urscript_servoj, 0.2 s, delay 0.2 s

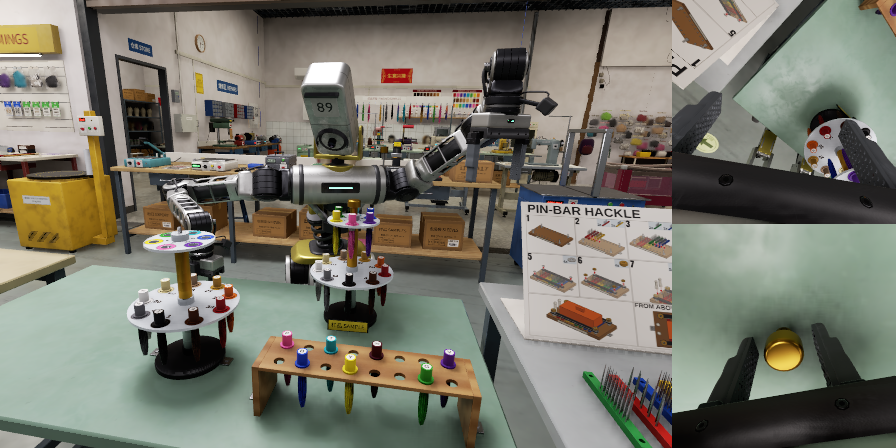R joints 111 110 -125 135 -106 85 56, 235 -393 21, 0 0 -100, 48 88 0, 51. L joints 134 31 -112 58 -59 112 -139, 490 259 392, 0 0 -100, 26 -97 0, 110. Torso joints 310. Base. Camera 1176 -169 477, -96 14 -26, 14 99 2
servoj([1.9357, 1.9258, -2.1739, 2.3544, -1.8445, 1.4798, 0.9809]) # right
rq_move(137) # right
servoj([2.3455, 0.5365, -1.9559, 1.0124, -1.0348, 1.9510, -2.4317]) # left
rq_move(0) # left
set_torso([0.310])
set_base([0.000, 0.000, 0.0000])

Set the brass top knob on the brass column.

servoj([1.9364, 1.9261, -2.1748, 2.3544, -1.8448, 1.4799, 0.9807]) # right
rq_move(198) # right
